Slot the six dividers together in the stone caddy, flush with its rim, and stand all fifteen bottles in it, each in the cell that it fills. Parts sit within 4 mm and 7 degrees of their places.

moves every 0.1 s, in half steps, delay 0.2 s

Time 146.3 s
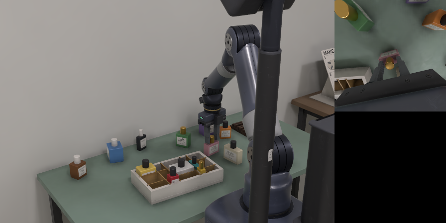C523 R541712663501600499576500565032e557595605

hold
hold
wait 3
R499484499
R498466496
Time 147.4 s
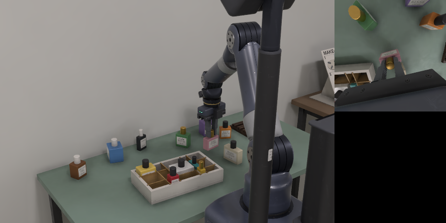C523 R539700660500600500576500565022e559589596

R450434418500506500500
R446446410500506500500
R443456404499506501500
R440462402499506501500
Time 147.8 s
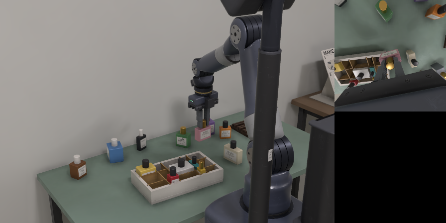C523 R528685643501600501579499561022e559581579

R439470400497508500500
R439478400497508500500
R437484399499508501500
R437490399499508501500
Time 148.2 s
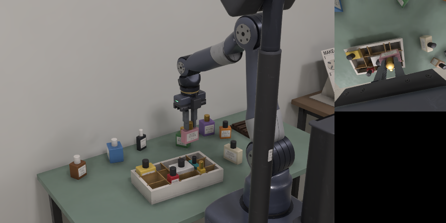C523 R514679622501600500582499557022e561578566

R437496399499508501500
R439502400499506501500
R440512405499506501500
R445526411499506501500
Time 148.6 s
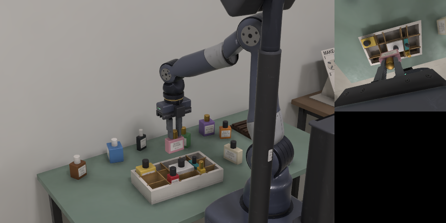C523 R498678598501600500586499552022e561577559

R458542433497506500500
R473552458
R487558481
R497558495
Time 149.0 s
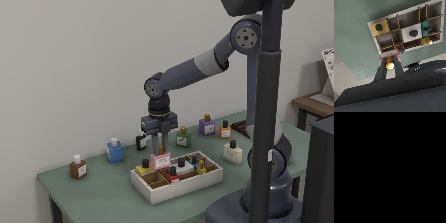C523 R490686585501600499587499549022e553578559

R500546500
R501528501501500501500
R503512500
R503504500
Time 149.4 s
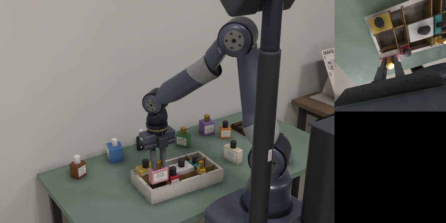C523 R489696585501600500587500549022e547580562

hold
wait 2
R501502501
R501508501
R503510500
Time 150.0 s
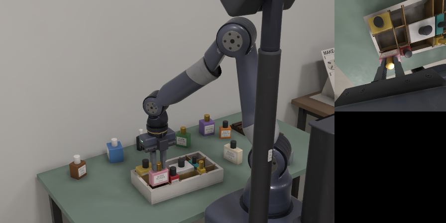C523 R489697585500600500587500549022e546580562

R503510500
R501508501
R501510501
R503510500
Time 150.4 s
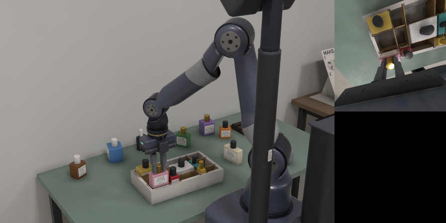C523 R489699585501600500587500549022e545581562

R503510500
R501510501
R501510501
R503508500
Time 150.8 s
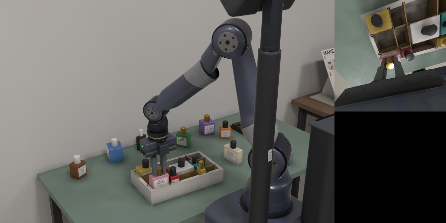C523 R489702585500600500587500549022e543582563

R503510500
R503510500
R501510501
R500508500
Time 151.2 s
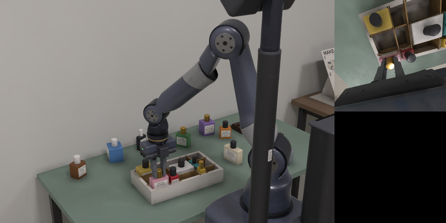C523 R489704585501600500587500549022e541582564

R501510499
R503510500
R501510501
R501508501
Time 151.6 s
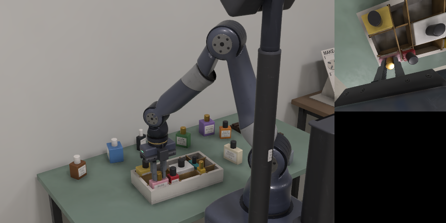C523 R489707585501600500587500549022e539583564

R501506501
R503504500
hold
hold
